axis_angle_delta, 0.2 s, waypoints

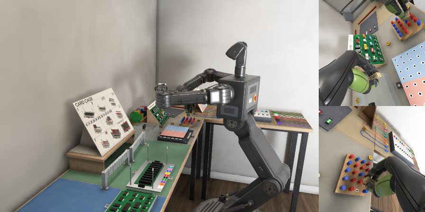R 436 -119 105, -12 0 -99, 3 -100 0, 7, tips 16 36 124, 25 58 125, 6 58 125, -10 43 56, -22 42 51. L 523 112 156, 11 6 -99, -49 87 -1, 7, tips 14 -31 124, 23 -53 126, 6 -53 125, -10 -42 56, -22 -42 50. Base. Camera -560 1655 702, 56 -79 -26, -81 -59 2

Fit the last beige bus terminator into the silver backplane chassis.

right position: 0.0 -0.1 0.0; rotation: 0.66 -0.35 -0.66 0.1; gripper: 0.0; thumb: 0.2 1.8 -0.7; index: -0.2 -0.9 -0.4; middle: 0.0 -0.8 -0.4; ring: 0.0 0.0 0.0; little: 0.0 0.0 0.0
left position: 0.0 -0.2 0.0; rotation: 0.73 -0.22 -0.64 0.1; gripper: 0.0; thumb: 0.1 -1.8 -0.6; index: -0.2 1.1 -0.4; middle: -0.1 1.0 -0.5; ring: -0.1 0.0 0.1; little: 0.0 0.0 0.0
base: -1.9 4.8 4.9
